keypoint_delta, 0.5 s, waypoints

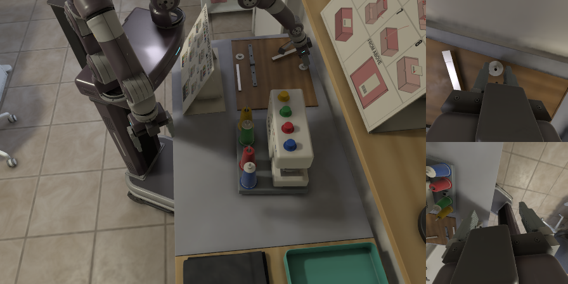R -213 849 578, 0 100 0, -89 0 -46, 94. L 377 1171 1223, 37 93 6, 14 0 -99, 35. Base. Camera 1226, -4 83 55, 100 5 0

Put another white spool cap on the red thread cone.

R500500500499500500499500500 L501527501 B500500500
